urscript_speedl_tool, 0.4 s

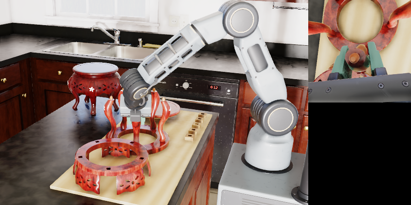R -47 465 1154, 0 79 61, 100 0 1, 31. Base. Camera 1519, 1 33 94, 100 -2 0

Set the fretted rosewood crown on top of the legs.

speedl(in_tool([0.000, 0.000, 0.000, 0.00, 0.00, 0.00]), a=5)
rq_move(130)
set_base([0.000, 0.000, 0.000])
